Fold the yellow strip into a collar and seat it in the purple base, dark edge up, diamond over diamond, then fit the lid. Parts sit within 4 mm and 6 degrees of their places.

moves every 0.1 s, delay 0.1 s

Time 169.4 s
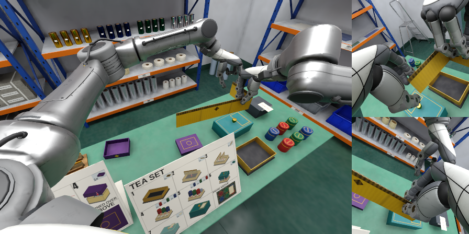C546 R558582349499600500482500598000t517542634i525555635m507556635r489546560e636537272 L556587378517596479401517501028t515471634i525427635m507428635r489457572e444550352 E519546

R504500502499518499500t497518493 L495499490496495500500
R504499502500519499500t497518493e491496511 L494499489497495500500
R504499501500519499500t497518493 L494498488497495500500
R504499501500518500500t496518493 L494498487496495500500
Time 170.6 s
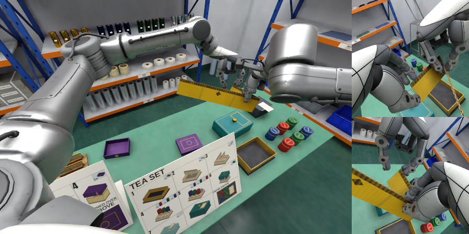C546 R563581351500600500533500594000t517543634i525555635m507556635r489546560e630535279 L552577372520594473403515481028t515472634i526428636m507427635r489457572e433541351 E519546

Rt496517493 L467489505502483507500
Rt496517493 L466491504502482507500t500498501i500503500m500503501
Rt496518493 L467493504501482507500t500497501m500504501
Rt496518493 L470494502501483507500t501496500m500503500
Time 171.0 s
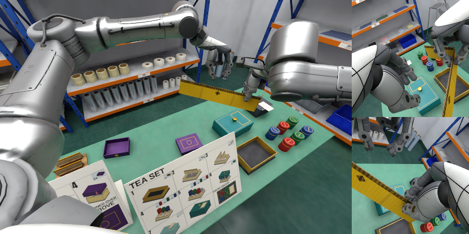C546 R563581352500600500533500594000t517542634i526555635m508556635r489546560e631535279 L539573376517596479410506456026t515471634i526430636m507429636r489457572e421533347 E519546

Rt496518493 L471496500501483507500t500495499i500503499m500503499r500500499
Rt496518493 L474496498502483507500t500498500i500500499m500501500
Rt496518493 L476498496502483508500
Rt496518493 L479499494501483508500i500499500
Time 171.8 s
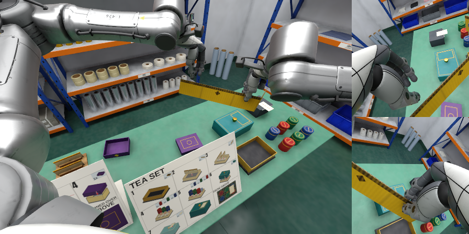C546 R563581352500600500533500594000t517542634i526555635m508556635r489546560e631535279 L518572374505599489443494418020t516467635i526431635m507432636r489457571e411524342 E519546

Rt496517494 L480500492501483508500
Rt496518493 L485500493501487506500
Rt496518493
Rt496518493 L500500498500499502500
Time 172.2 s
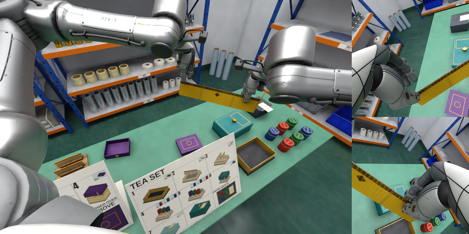C546 R563582352500600500533500594000t517542634i526555635m508556635r489546560e631536279 L509573372499600491465491407020t516467635i526431636m507432636r489457571e411521341 E519546

Rt496517493
Rt496517493
Rt496517493 L500499497500499502500
Rt496517493 L500501494499498506500
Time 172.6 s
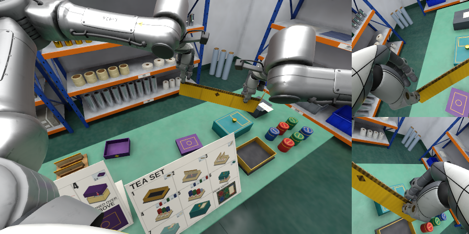C546 R563582352500600500533500594000t517542634i526555635m508556635r489546560e631536279 L509574371497600491467490406020t516467635i526431636m507432636r489457571e412521341 E519546

Rt496518493 L500506493498498507500t501496500i500504500m500504500
Rt496518493 L500512495t501494500i500506500m500506500
Rt496517493i498492497 L499512497t501494500i500506500
Rt496517493 Lt501495500i500506500m500506500
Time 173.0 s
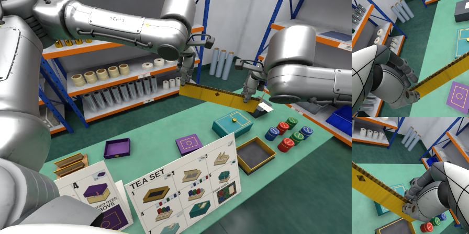C546 R563582352500600500533500594000t517543634i526555635m508556635r489546560e631536279 L509576370490599489470486406013t516464635i526435636m507435636r489457571e415521343 E519546

Rt496517493 Lt501495500i500506500m500506500
Rt496517493 Lt501495500i500507500m500506500
Rt496517493 Lt501495500m500505499
Rt496517493 Lt500497499i499503499m500502499
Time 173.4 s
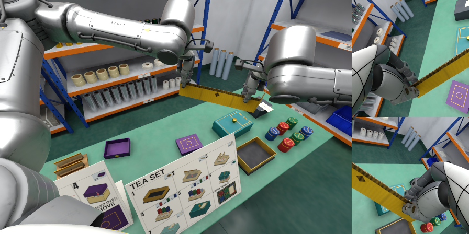C546 R563582352500600500533500594000t517542634i526555635m508556635r489546560e631536279 L508578369490599489470486406000t517458635i526442636m507442636r489457571e415521343 E519546

Rt496517493 Lt501489496i498505497m500505497r500500498
Rt496517493 Lt502482492i497508496m499508495r500500497
Rt496517494 Lt502480492i498510496m499509495r500500497
R500499497500497501500t496517494 L501501502501504499500t502480492m499509495r500500497
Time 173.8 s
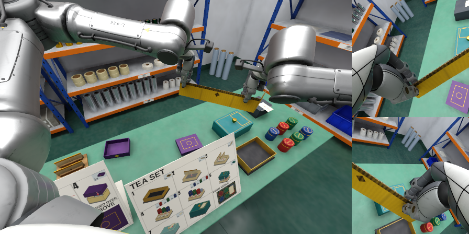C546 R563582352500600500533500594000t517542634i526555635m508556635r489546560e631536279 L508578369490599489470486406000t517457634i525443635m507443635r489456569e415521343 E519546

R500500495499492503500t496517493 L504503507502511498500t502481493r500500497
R499501493500489503500t496517493 L507503509503515496500t502481493i497510496r500500497
R498500493503487500500t496517493i497491496 L508504510504517495500t502481492r500499497
R497499493505486498500t496517493 L509504510504518495500t502481492r500499497
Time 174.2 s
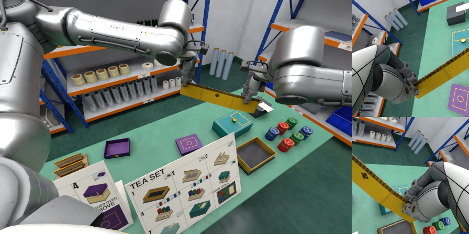C546 R562583350497600500521501598000t517542634i526555635m508556635r489546560e635537275 L511579373492600494454491412000t517457634i526444636m506444635r489456565e412525343 E519546

R496500493504485498500t496517494 L510503509503517495500t502481492r500499497e497507500
R495499493503485498500t496518493 L511503508502517496500t501481492r500499497e499507501
R495499493503484498500t496518493 L513502508502517496500t501481492e502509503
R495499494502483498500t496518493i498492497 L513502507501516497500t501481492r500499499
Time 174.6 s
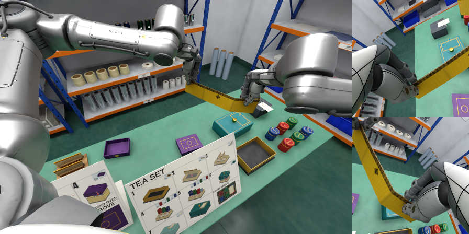C546 R561582348501600506497494600000t517542634i526555635m508556635r489546560e638538271 L516581378497600499431497428000t517457634i526444636m506444635r489455561e411528343 E519546

R494499495501483499500t496518493 L514501506501516497500t501481492r500499499
R493499495501483500500t496518493e504499493 L515500505501516498500t501481493
R492499495501483500500t496518493e503497494 L515499504500515499500t501481493
R492499496500482500500t496518493 L515499503500515500500t501481492
